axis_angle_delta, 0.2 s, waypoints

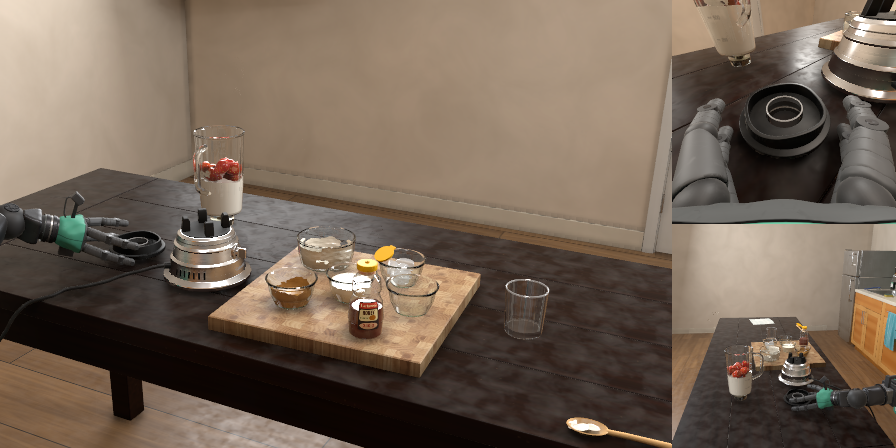R 123 663 812, 64 70 -31, 74 -68 0, 126, tips 18 -74 147, 18 74 147, -18 74 147, -18 -74 147. Camera 1280 -672 1500, -41 84 -35, 90 44 1

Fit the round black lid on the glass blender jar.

position: 0.0 0.0 0.0; rotation: 0.68 -0.70 0.24 0.1; thumb: 0.0 0.0 0.0; index: 0.0 0.0 0.0; middle: 0.0 0.0 0.0; ring: 0.0 0.0 0.0
